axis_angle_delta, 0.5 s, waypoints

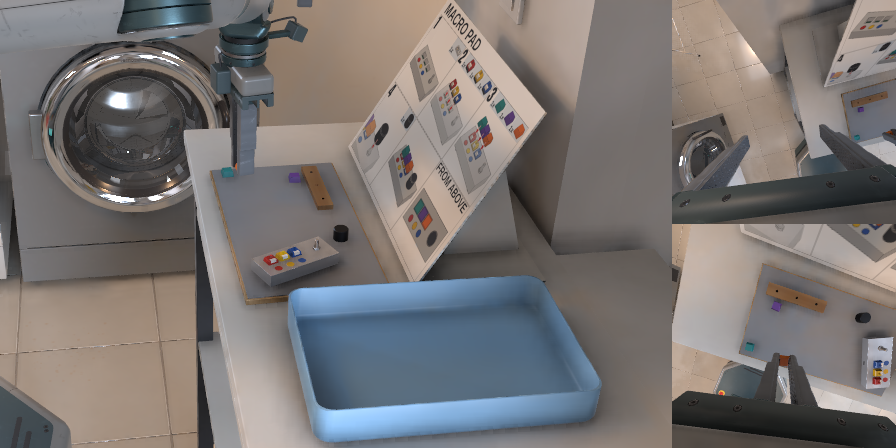R 584 -20 72, 0 0 -100, 29 -96 0, 17. L 689 313 230, 0 0 -100, 0 -100 0, 128. Camera 540 -1495 868, 11 85 -52, 99 -10 5

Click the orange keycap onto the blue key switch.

right position: 4.5 -12.6 0.6; rotation: -0.03 -0.01 1.00 6.9; gripper: 0.9
left position: 0.0 -0.1 0.0; rotation: 0.99 -0.12 -0.08 0.2
